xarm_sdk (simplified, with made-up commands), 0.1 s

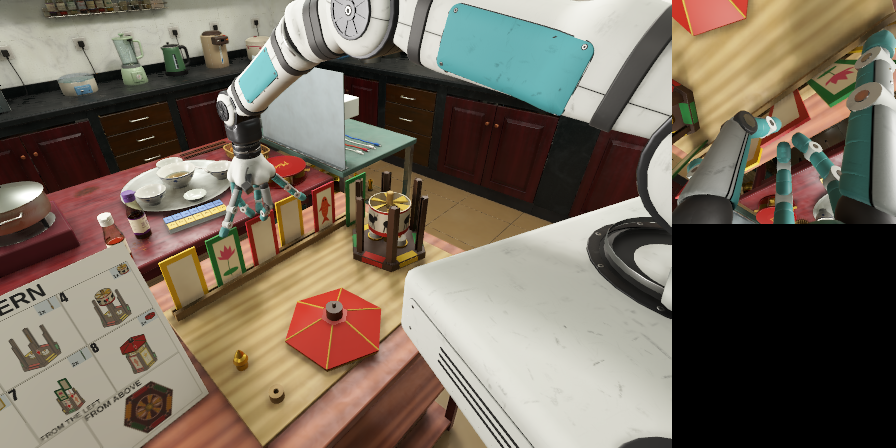R 720 266 177, 0 0 -100, 93 37 0, 21, tips 0 -19 147, 111 -36 131, 11 14 147, -11 15 147, -108 -35 134. Base. Camera -47 360 642, 77 -29 -56, -38 -93 -3
arm.set_servo_cartesian([719.6, 266.1, 177.4, -179.8, 0.0, 111.4])
arm.set_gripper_position(113)
arm.move_thumb(0.0, -19.4, 146.5)
arm.move_index(110.9, -35.9, 131.1)
arm.move_middle(10.9, 14.4, 146.7)
arm.move_ring(-10.9, 14.6, 146.7)
arm.move_little(-107.8, -35.5, 133.7)
base.move(0.0, 0.0, 0.0)

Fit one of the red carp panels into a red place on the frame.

arm.set_servo_cartesian([720.6, 266.3, 162.9, -179.9, 0.0, 111.2])
arm.set_gripper_position(118)
arm.move_thumb(0.0, -20.0, 146.6)
arm.move_index(113.0, -36.6, 128.9)
arm.move_middle(11.2, 14.9, 147.0)
arm.move_ring(-11.3, 15.2, 147.0)
arm.move_little(-110.4, -36.5, 131.1)
base.move(0.1, 0.0, 0.0)
